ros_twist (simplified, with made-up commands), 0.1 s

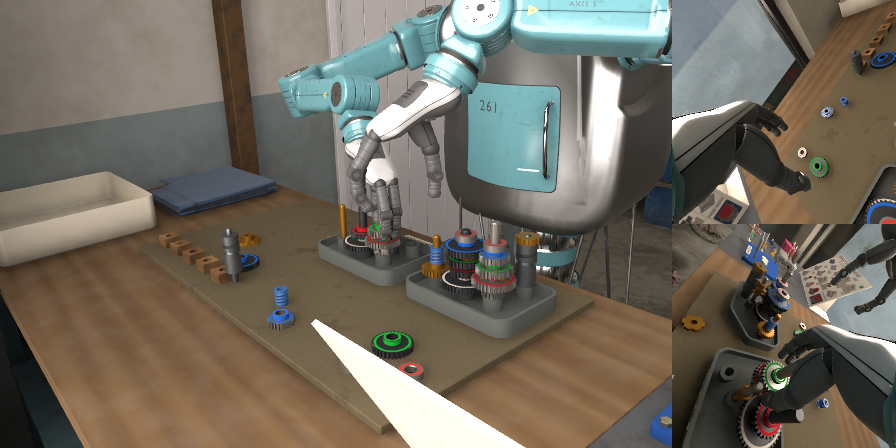R 447 -16 897, 0 1 -100, 47 88 1, 58, tips 15 10 125, 24 83 126, 7 83 125. L 568 150 1011, -1 0 -100, -94 34 1, 78, tips 15 0 124, 24 -92 125, 6 -93 125. Base. Camera 1048 652 1227, -57 -75 -34, -78 62 -6

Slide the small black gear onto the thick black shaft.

right_twist: {linear: {x: -0.002, y: -0.021, z: 0.129}, angular: {x: 0.00, y: 0.00, z: -0.09}}
right_gripper: {position: 0.057}
right_thumb: {thumb_x: 0.000, thumb_y: 0.000, thumb_z: 0.000}
right_index: {index_x: 0.000, index_y: 0.000, index_z: 0.000}
right_middle: {middle_x: 0.000, middle_y: 0.000, middle_z: 0.000}
left_twist: {linear: {x: 0.035, y: 0.010, z: -0.143}, angular: {x: 0.00, y: -0.01, z: -0.40}}
left_gripper: {position: 0.069}
left_thumb: {thumb_x: 0.000, thumb_y: 0.000, thumb_z: 0.000}
left_index: {index_x: 0.000, index_y: 0.000, index_z: 0.000}
left_middle: {middle_x: 0.000, middle_y: 0.000, middle_z: 0.000}
cmd_vel: {linear: {x: 0.000, y: 0.000}, angular: {z: 0.00}}
